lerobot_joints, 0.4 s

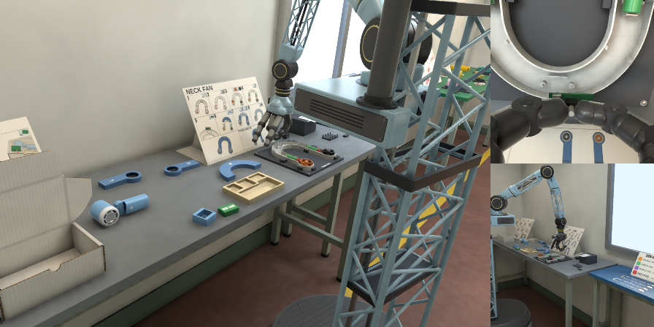R joints 21 53 10 117 -37 13 -81, 595 -122 67, 0 0 -100, -21 98 0, 5, tips 0 -16 158, 30 114 166, 0 12 160, -30 114 166. Torso joints 676. Base. Camera -572 961 626, 72 -57 -40, -59 -80 7
{"j1.pos": 21.5, "j2.pos": 52.7, "j3.pos": 10.0, "j4.pos": 117.2, "j5.pos": -37.4, "j6.pos": 13.1, "j7.pos": -80.8, "grip.pos": 3, "thumb_x.pos": 0.0, "thumb_y.pos": -15.9, "thumb_z.pos": 157.7, "index_x.pos": 30.3, "index_y.pos": 113.5, "index_z.pos": 166.0, "middle_x.pos": 0.0, "middle_y.pos": 12.2, "middle_z.pos": 160.2, "ring_x.pos": -30.3, "ring_y.pos": 113.5, "ring_z.pos": 165.5, "t1.pos": 676.2, "forward.pos": 0.0, "left.pos": 0.0, "turn_left.pos": 0.0}

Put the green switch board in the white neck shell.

{"j1.pos": 22.5, "j2.pos": 54.2, "j3.pos": 9.0, "j4.pos": 116.3, "j5.pos": -38.3, "j6.pos": 12.1, "j7.pos": -81.5, "grip.pos": 1, "thumb_x.pos": 0.0, "thumb_y.pos": -14.1, "thumb_z.pos": 156.8, "index_x.pos": 30.3, "index_y.pos": 113.2, "index_z.pos": 166.2, "middle_x.pos": 0.0, "middle_y.pos": 9.9, "middle_z.pos": 158.9, "ring_x.pos": -30.3, "ring_y.pos": 113.2, "ring_z.pos": 165.8, "t1.pos": 676.3, "forward.pos": 0.0, "left.pos": 0.0, "turn_left.pos": 0.0}
